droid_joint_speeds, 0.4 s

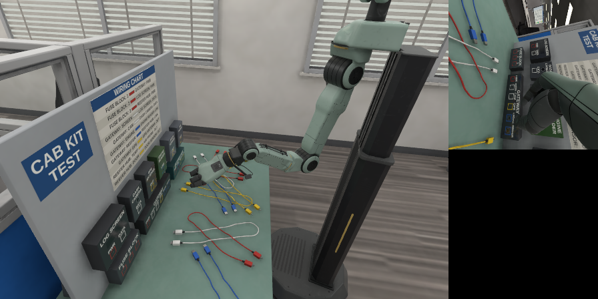R joints -46 6 112 -14 -60 -37, 535 379 153, 67 -14 -73, 32 94 12, 16, tips 19 32 149, 20 80 150, 8 52 90, -13 48 80. Torso joints 696. Base. Camera 145 1074 816, 31 -79 -53, -92 -39 4

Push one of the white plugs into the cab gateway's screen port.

[0.05, 0.13, -0.24, 0.67, 0.01, -0.72, 0.86, 0.000, 0.000, 0.000, 0.000, 0.000, 0.000, 0.000, 0.000, 0.000, 0.000, 0.000, 0.000, 0.000, 0.000, 0.000, 0.000]
